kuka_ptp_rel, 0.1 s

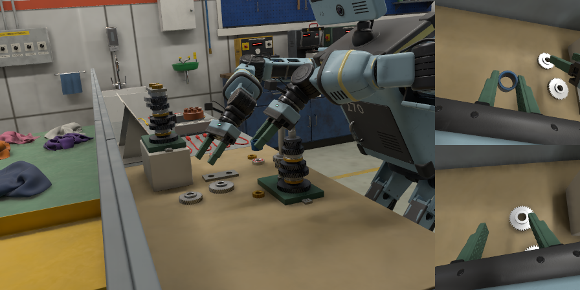R joints 126 12 -109 81 -124 53 73, 684 1 135, 69 16 -71, 24 -97 1, 67. L joints 135 46 -104 119 -125 66 76, 585 177 207, 71 -9 -70, -12 -99 0, 29. Torso joints 391. Base. Camera 969 1089 475, -28 -92 -26, -95 31 -8

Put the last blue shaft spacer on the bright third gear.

R: PTP_REL {A1 -1.61, A2 -0.94, A3 -0.97, A4 -4.13, A5 0.29, A6 -2.75, A7 -1.51}
L: PTP_REL {A1 0.76, A2 -2.55, A3 1.12, A4 2.08, A5 0.74, A6 4.07, A7 4.74}
L: GRIP(17.1)
